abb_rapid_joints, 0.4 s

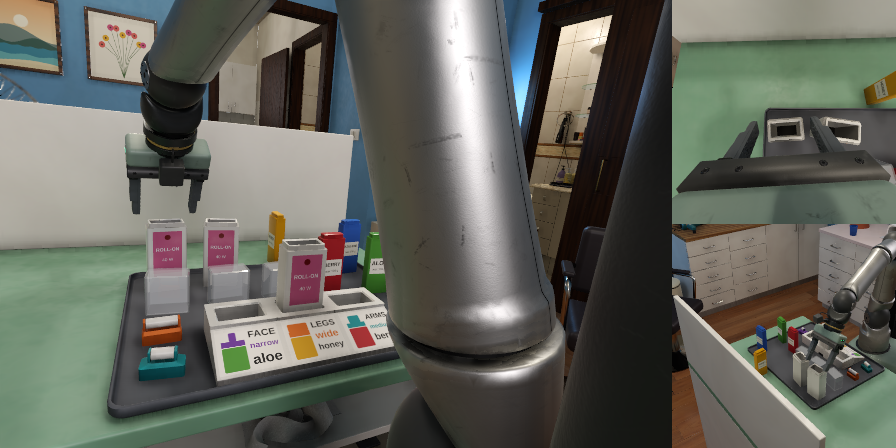R joints -59 12 -54 105 3 37 -167, 582 69 151, 52 -6 -85, -12 -99 0, 74. Torso joints 318. Base. Camera -59 220 277, 76 -61 -22, -61 -79 9
MoveAbsJ [-59.1,11.5,-54.5,104.7,2.7,37.4,-167.0], vmax, fine, tool0;
g_MoveTo 73.9;
Set_torso [317.7];
Set_base [0.0,0.0,0.0];

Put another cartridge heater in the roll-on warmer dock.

MoveAbsJ [-51.3,12.7,-45.9,109.5,2.0,30.6,-165.8], vmax, fine, tool0;
Set_base [-0.1,-0.1,0.0];
